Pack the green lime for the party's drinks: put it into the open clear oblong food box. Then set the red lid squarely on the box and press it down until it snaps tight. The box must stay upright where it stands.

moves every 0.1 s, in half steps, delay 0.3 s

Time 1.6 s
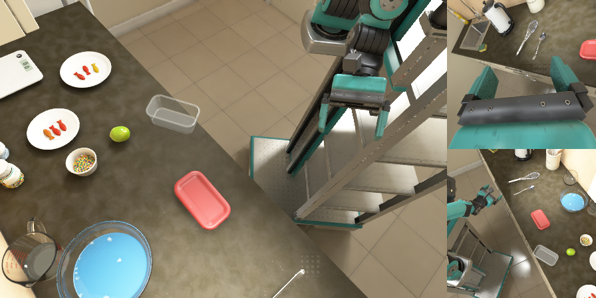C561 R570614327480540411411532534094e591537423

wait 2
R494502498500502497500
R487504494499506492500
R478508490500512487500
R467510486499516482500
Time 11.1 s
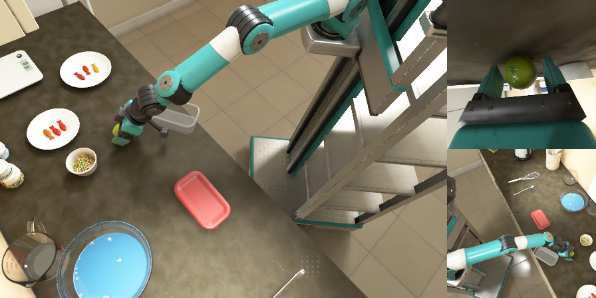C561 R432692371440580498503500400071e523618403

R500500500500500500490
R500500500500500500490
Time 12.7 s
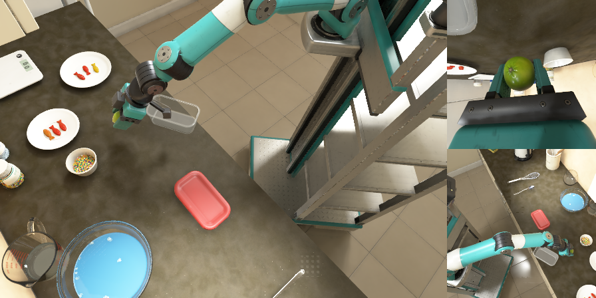C561 R438676372445583486529503404041e524593410

R547500518503464493500
R549500519505462491500
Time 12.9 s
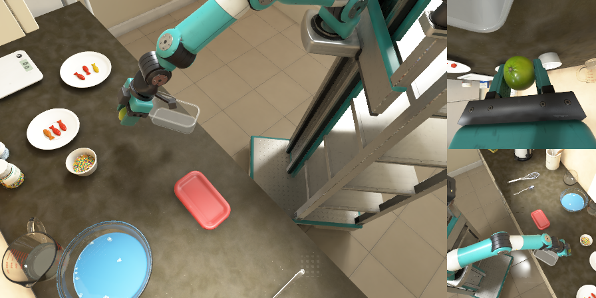C561 R443675373450585480543504410041e525587413

R547498518506462492500
R547500518506462492500
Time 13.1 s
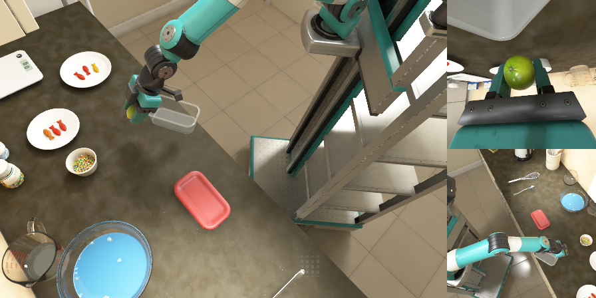C561 R448675375455586475555504416041e525583416

R548500520505462494500
R551500520505462494500
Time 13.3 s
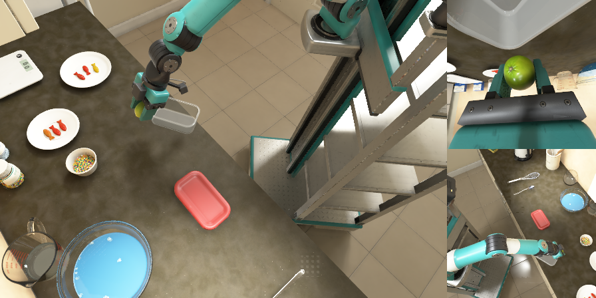C561 R453675377462588471566504425041e526580419

R549498519506464492500
R545498518505466491500
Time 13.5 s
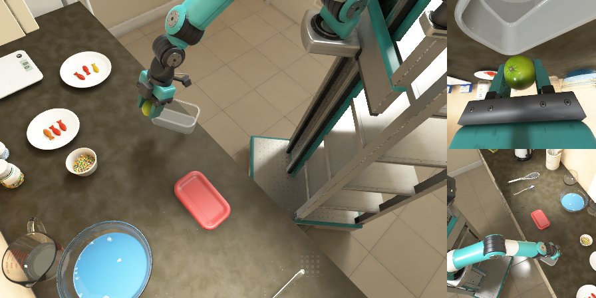C561 R459675379469589468577504436041e526577421

R540500517503470493500
R533500514504476495500
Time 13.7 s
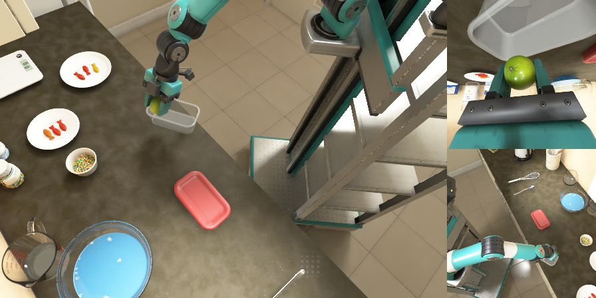C561 R464674381475591466585503447041e527575423

R522498508503484497500
R513500506501490498500
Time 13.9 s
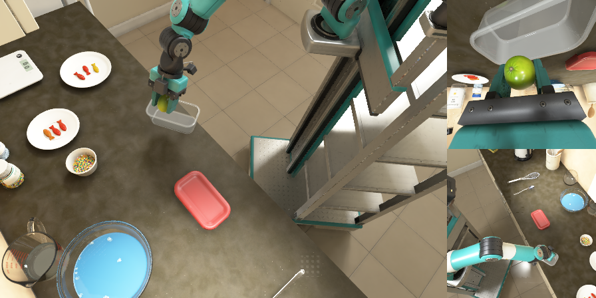C561 R469674383483592465591501459041e527573425

R507500503501494498500
hold
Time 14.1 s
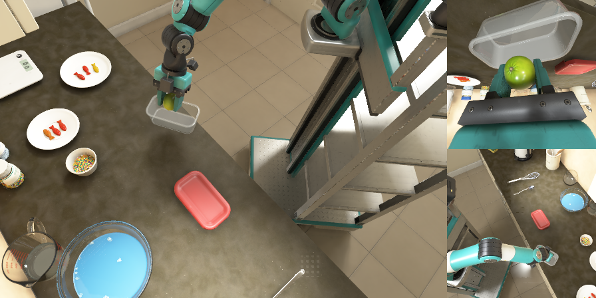C561 R472674385487593465594501466041e528572426

R500500500
hold
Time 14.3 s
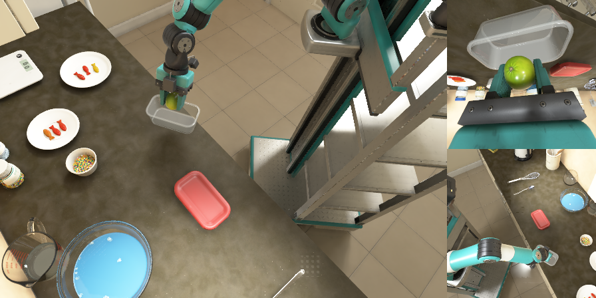C561 R473674385488593464595500469041e528572426

hold
R497522497
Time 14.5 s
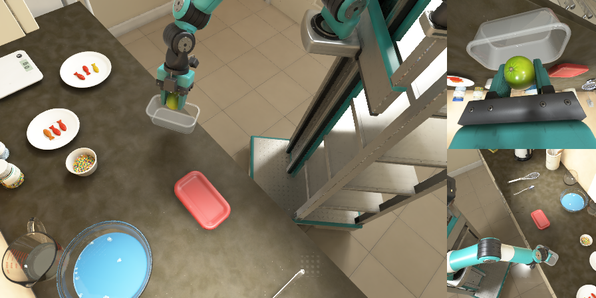C561 R474674385489593465595500470041e528572426

R497546495
R495562491
R496564489499498502500
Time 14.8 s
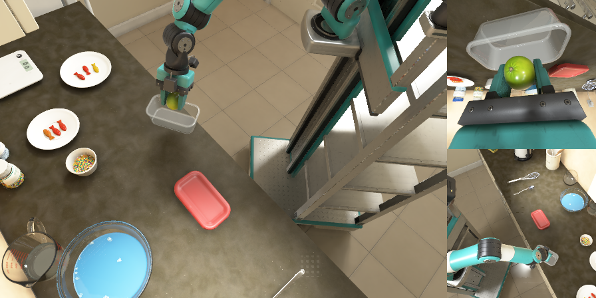C561 R473675385489593465595500470041e527574426

R496558492
R499542494500500500520
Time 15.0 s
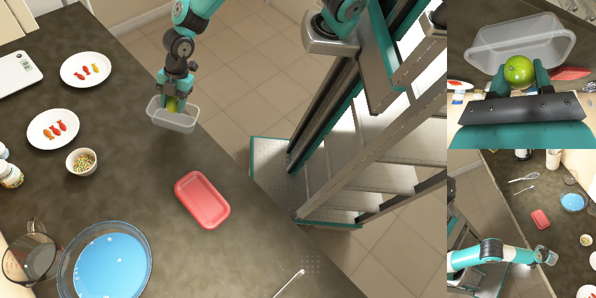C561 R473681384489593465595500470041e524578424

R498522496
hold
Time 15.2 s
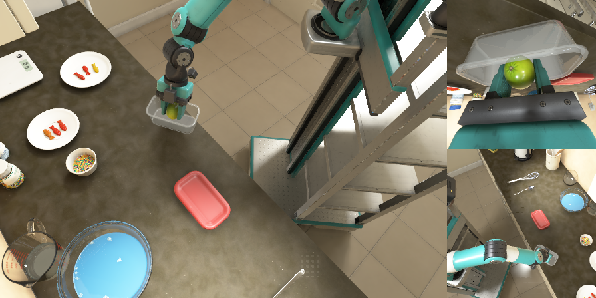C561 R472688383489593464596500471041e522584423

hold
R502500501
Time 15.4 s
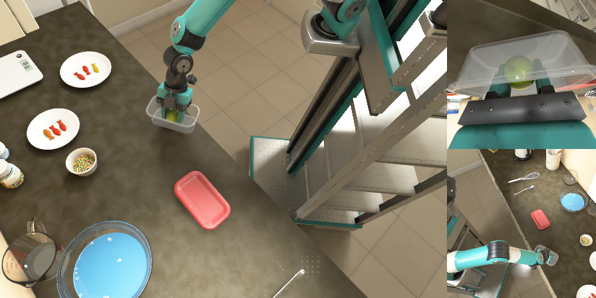C561 R472692383489593464596500471058e521586423

hold
R500500500
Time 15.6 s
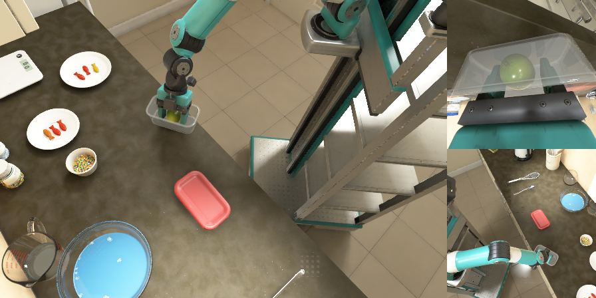C561 R472692383489593464596500470061e521586423

hold
hold
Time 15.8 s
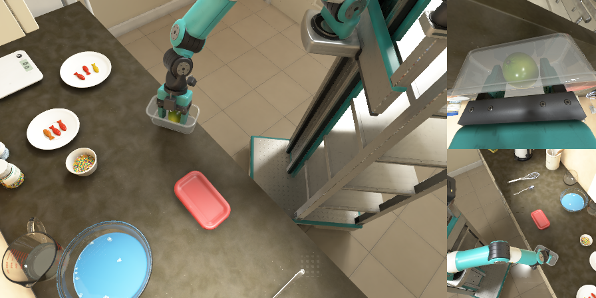C561 R472693383489593464596500470061e521586423

R500496500
R500478503
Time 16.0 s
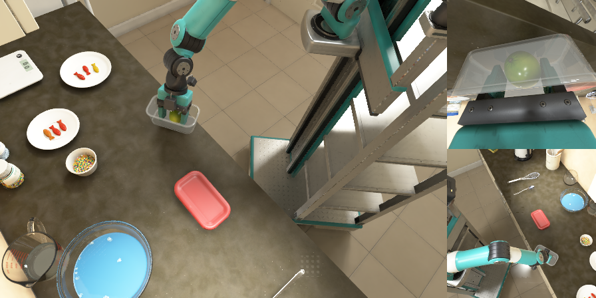C561 R472692383489593464596500470061e521586423

R502456504
R505434497497504503500
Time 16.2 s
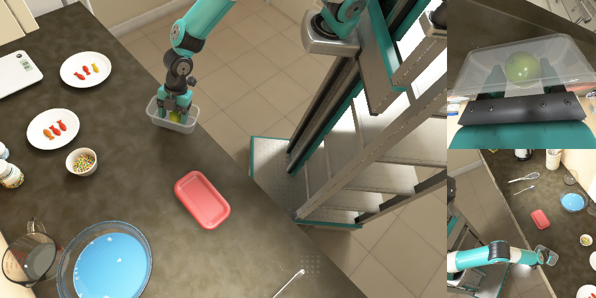C561 R472692383489593464596500470061e521586423

R511426480493508505494
R516444451488514508500
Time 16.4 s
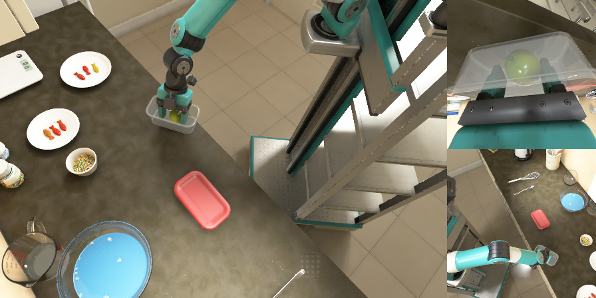C561 R472689383489593464596500470061e523582423

R519476425486522512494
R523494411483526515500
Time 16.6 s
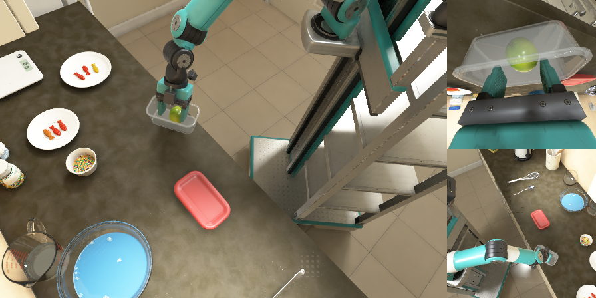C561 R473681382487592463595501468061e526576424

R523502411482524516495
R521504409482524516500
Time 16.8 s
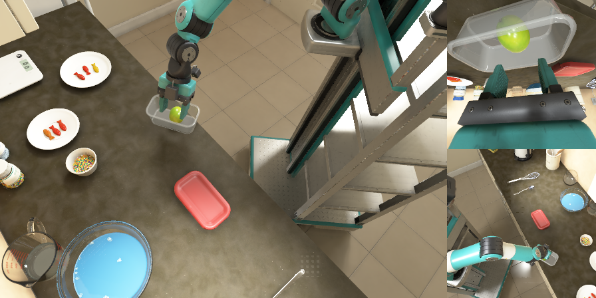C561 R475677376481590460593503462049e529573420

R521504409480526515495
R521504409480526515500
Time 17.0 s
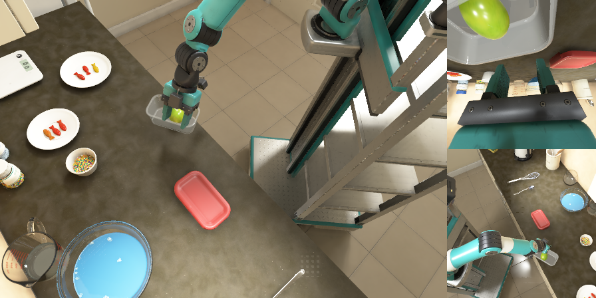C561 R477676366472586457588505453044e532573413

R521504414483524515496
R520502421484522513500
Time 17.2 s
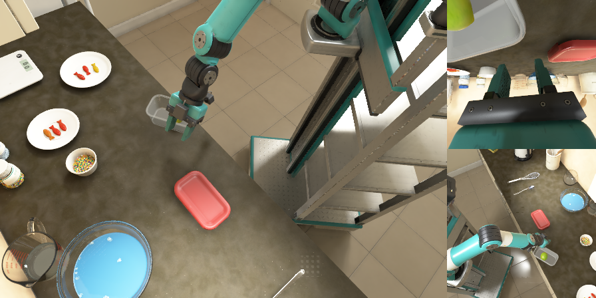C561 R479677356463581454583507445039e536575406

R517502437487518513500
R513500452490514510500
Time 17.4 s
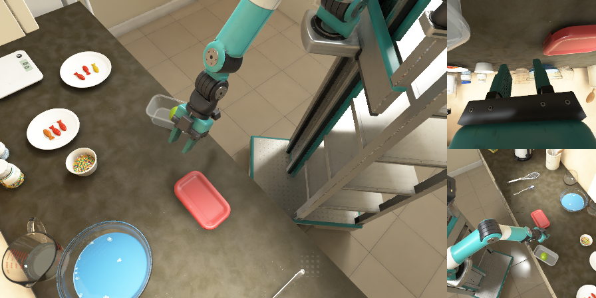C561 R482677346454575452577507436035e540577399

R509502469493510505500
R502500481495506503500
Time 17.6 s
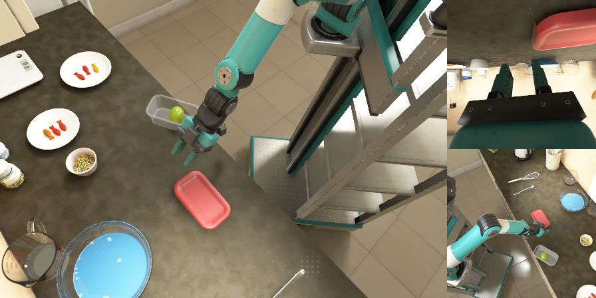C561 R484678338447570452571506430036e544580393

R503502487
hold
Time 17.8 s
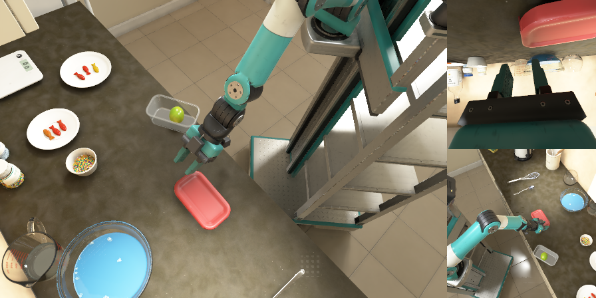C561 R485678334443567452568506427036e546582390

hold
hold
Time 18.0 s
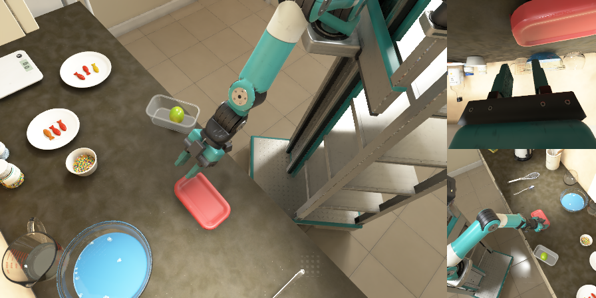C561 R485678332441565452566506425036e547583389

R495520496500500500494
R489540494500500500492
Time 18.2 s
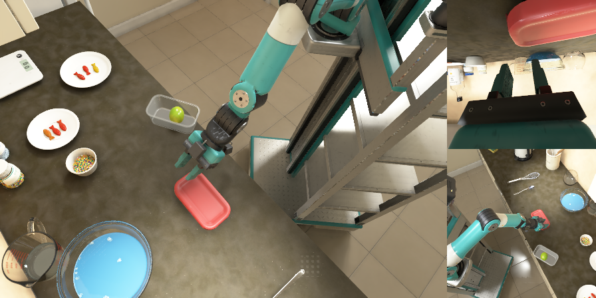C561 R485678331441565452566506425036e547583389

R489546494
R494534498
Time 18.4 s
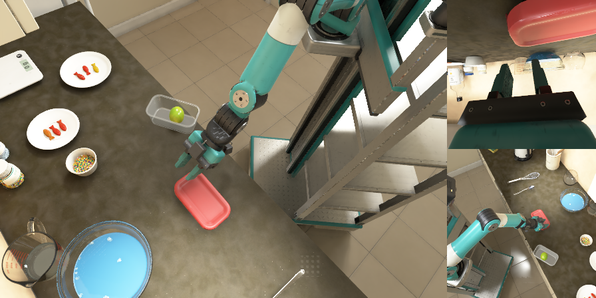C561 R485678331441565452566506425035e546584388

R497520500
R500506500
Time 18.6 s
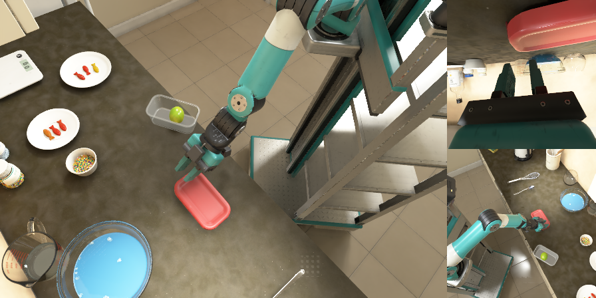C561 R484683330441565452566506425028e545589387

hold
R500500500500500500472
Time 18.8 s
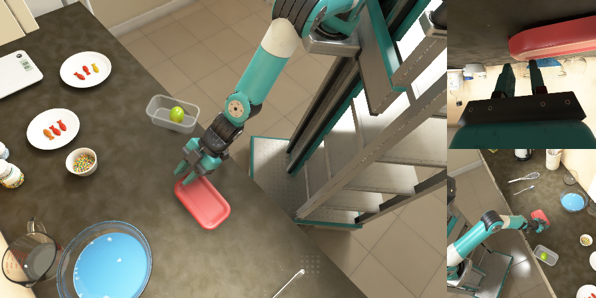C561 R484687330441565452566506425028e544591387

hold
hold
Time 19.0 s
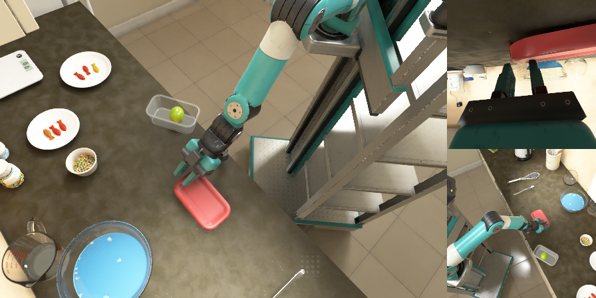C561 R484687330441565452566506425028e544591387

R500502500
hold
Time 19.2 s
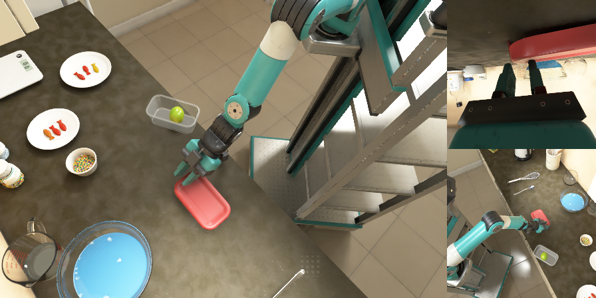C561 R483687330441565452566506425011e544591387

hold
R500478500500498500500
R500452500500496500500
R497426503497492500500
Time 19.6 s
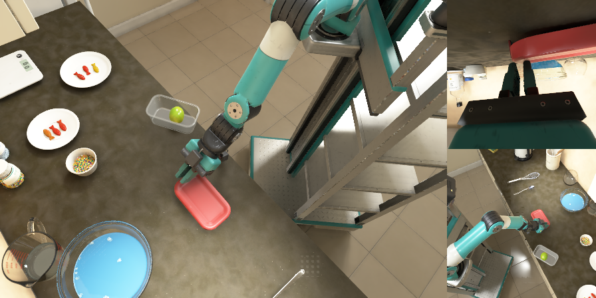C561 R483687330441565452566506425011e544591387

R492418514496488499500
R479432542496484499500
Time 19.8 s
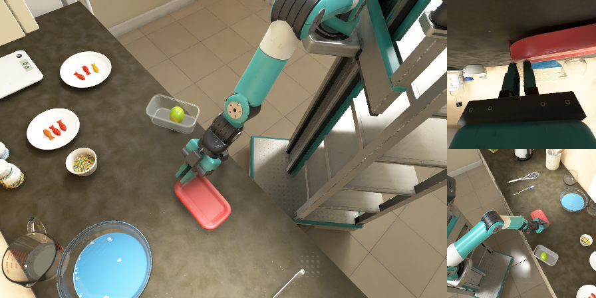C561 R483684330441565452567506426011e545587388

R466458568494480498500
R456482580494480498500
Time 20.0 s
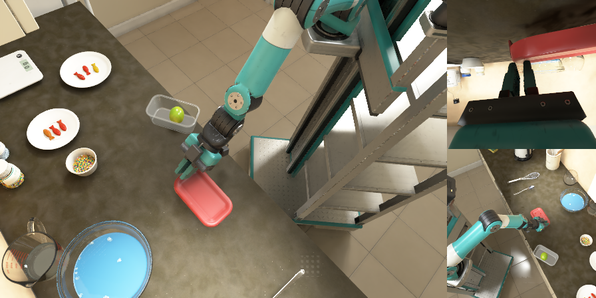C561 R483675331443564449570505428011e545580392

R454492586494480498500
R453500590494478498500
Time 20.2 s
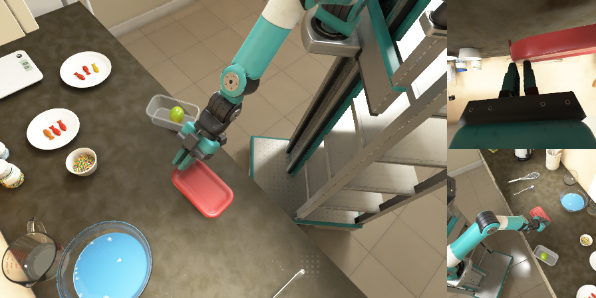C561 R480669337447564444574504433011e540575400

R453500590494478498500
R453498588494480498500
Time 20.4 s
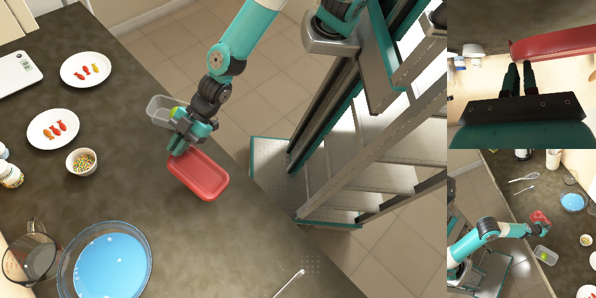C561 R476667345451563439579502439011e535574409

R454498589494480498500
R454500589494480498500
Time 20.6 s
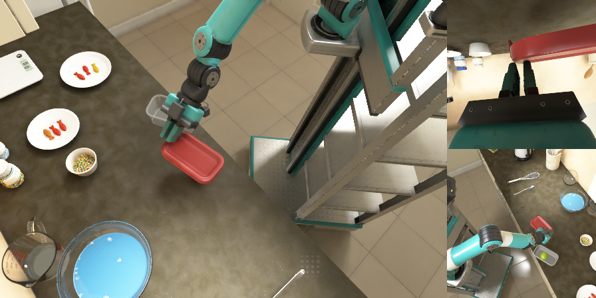C561 R471667355457562434584500445011e528576418

R455500587493480497500
R459498580494480498500
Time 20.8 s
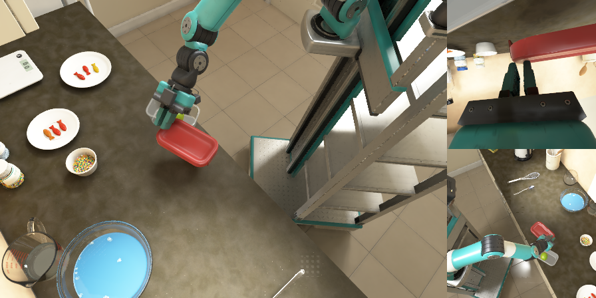C561 R466667365463561430588499452011e523578427

R464498571496484499500
R476498550496488499500
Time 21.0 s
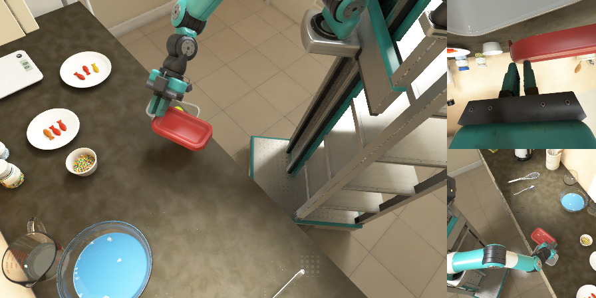C561 R461667375469560426591497459011e519582436

R481500536497492500500
R488500521498496499500
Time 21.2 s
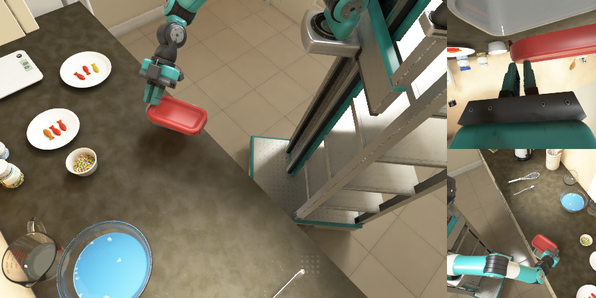C561 R457666383475558423594495466011e517586443

R493500512498498499500
hold
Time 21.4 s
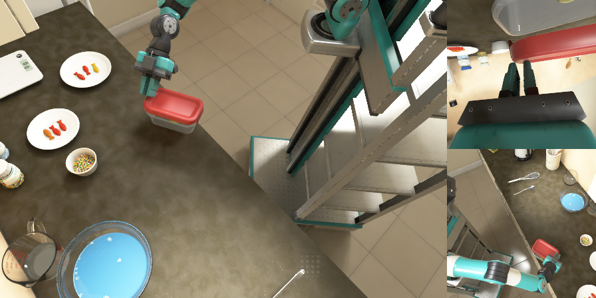C561 R454666388478557421595495469011e515589446

R500500500
hold
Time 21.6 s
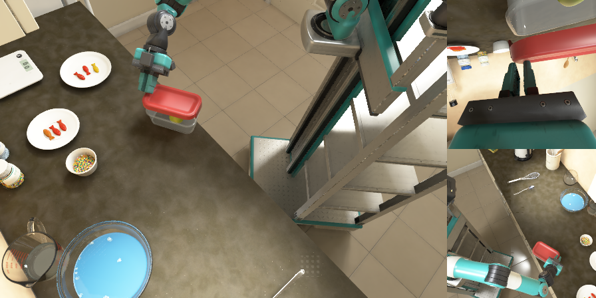C561 R453666390479557421595494471011e515590447

hold
R499516502
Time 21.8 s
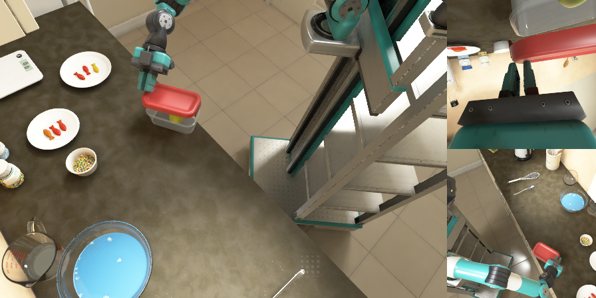C561 R453666391479557420595494471011e515590448

R499532502
R499534502
R500526500
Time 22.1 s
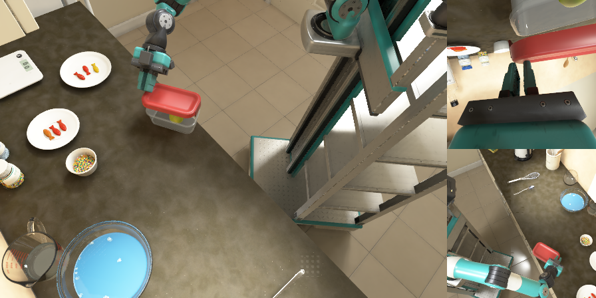C561 R453667391479557420595494471011e514591448

R500518500
R501510498
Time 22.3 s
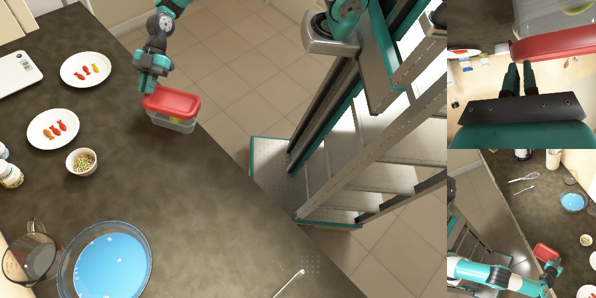C561 R453671391479557420596494471011e513594448

R503502493
R507500488
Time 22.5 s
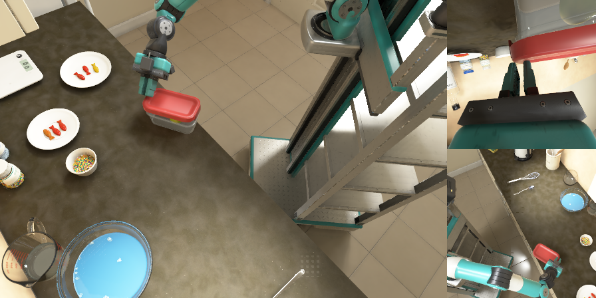C561 R452673391479557420595494471011e513596448

R506500489504500501500
R503502493507500501500
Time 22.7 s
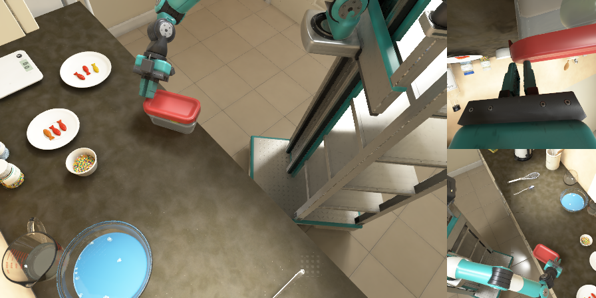C561 R453674391479557420595494471011e513596447

R502504494512500502500
R501504496513500503500
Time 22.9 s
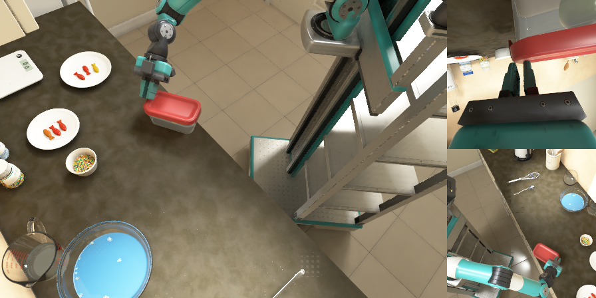C561 R453674389479557420595494471011e513595446

R500504497512500502500
R500506500509500502500
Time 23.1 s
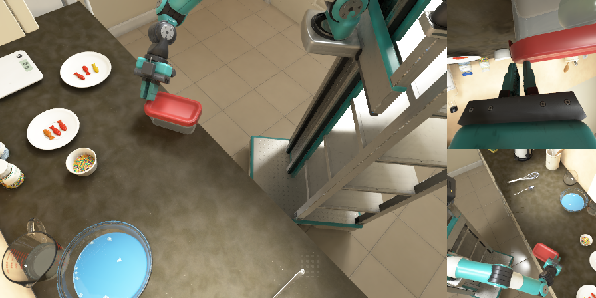C561 R454675389479559422596496471011e514594445

R500508500
R501506498
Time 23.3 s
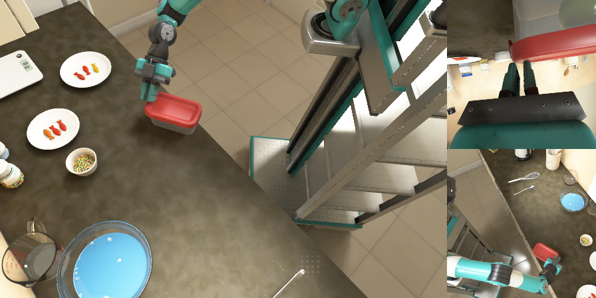C561 R454675388478563425596498471011e514592443

R500504500
hold
